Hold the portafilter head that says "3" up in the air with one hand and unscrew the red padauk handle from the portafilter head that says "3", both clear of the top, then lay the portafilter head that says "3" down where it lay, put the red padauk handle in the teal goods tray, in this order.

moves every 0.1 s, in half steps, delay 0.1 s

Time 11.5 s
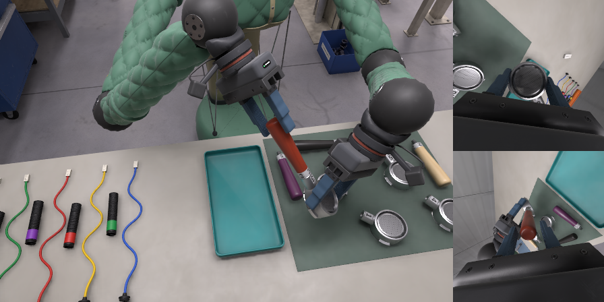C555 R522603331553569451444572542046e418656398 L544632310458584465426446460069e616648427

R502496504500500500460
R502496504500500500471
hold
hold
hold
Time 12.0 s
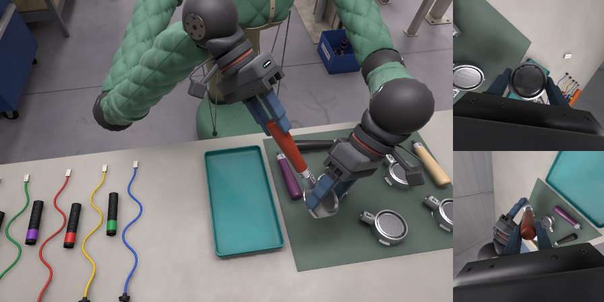C555 R522604331553569451444572542029e418656398 L544632310458584465426446460069e616648427

R502496502476468522500e486490501
R502496502452438542500
R502496504441422553500
R500494504439420555500
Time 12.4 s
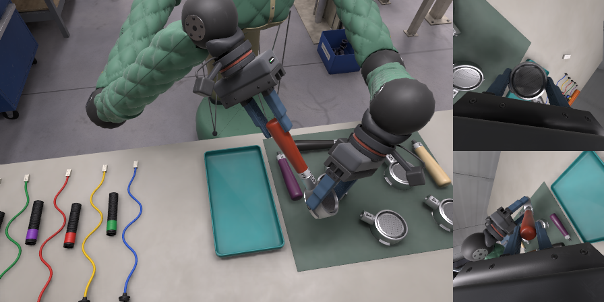C555 R522604331553569452424565509029e414653398 L544632310457583465427445459069e616649428

R502494504439422555500
R502494504439422555500
R502494504439424553500
R502494502439420553500
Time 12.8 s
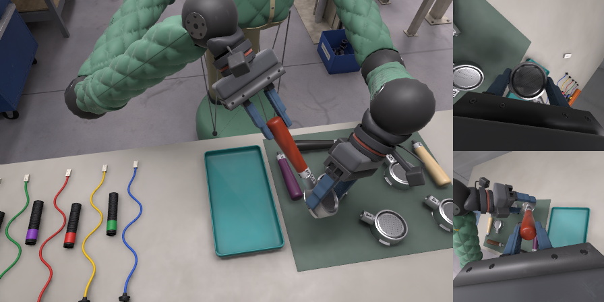C555 R522604331553570452420521443029e404643398 L544632310457583465426445460069e616648428

R502496502441422553500
R502494504441422553500
R504496504439420553500
R502494504441422553500
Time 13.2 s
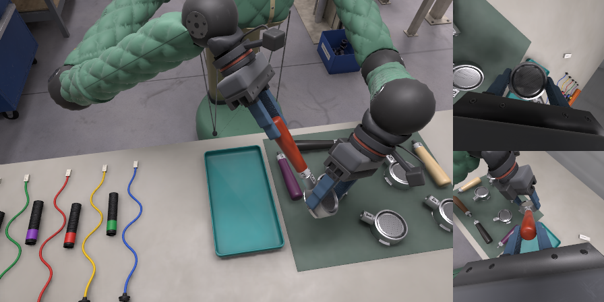C555 R522603331553570452466465413029e397634399 L544632310457583465426445460069e616648428

R502496504441422553500
R502496504441420555500
R502496504441422553500
R502494504441422553500
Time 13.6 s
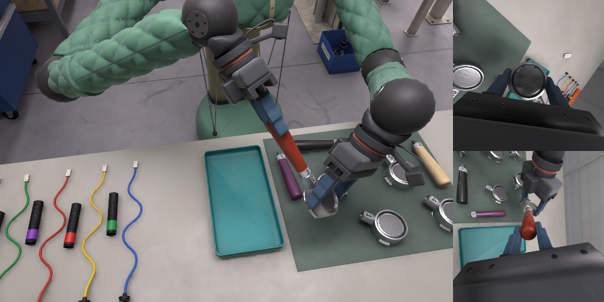C555 R522603331552570451532431435029e393627400 L544632310457583465426445460069e616648428

R502496504441422553500
R504494504441422555500
R502496504441422555500
R502494504441422553500
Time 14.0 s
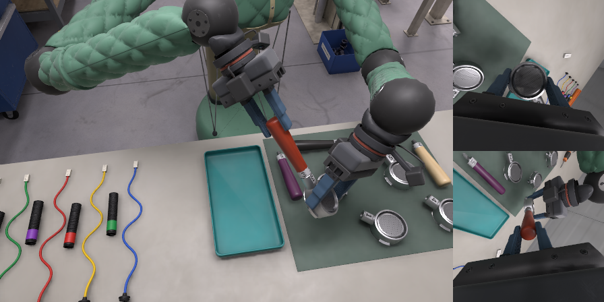C555 R522603331552570451579439496029e390621400 L544632310457583465426445460069e616648428

R502496504439420555500
R502494504441422555500
R502496504439420555500
R502496504446426550500
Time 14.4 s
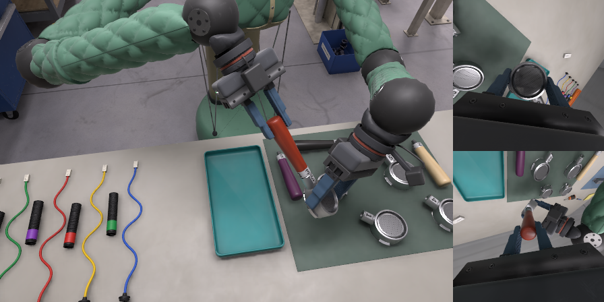C555 R522603331552570451578484560029e387616401 L544632310457583465426445460069e616648428

R502496504465452533500
R502494504487482513500
hold
hold
